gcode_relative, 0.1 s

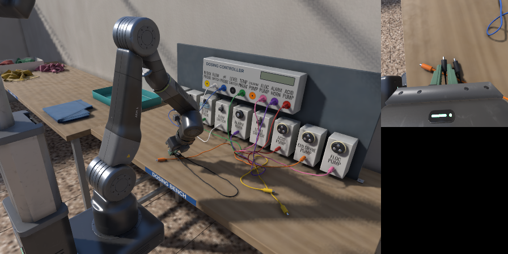R 402 91 36, 7 59 -81, 99 -13 -1, 13. Base. Camera -241 -637 615, 65 63 -43, 70 -71 1

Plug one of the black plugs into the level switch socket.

G91 G1 X-2.6 Y-12.4 Z14.8 A0.9 B0.5 C-6.9 S0.0
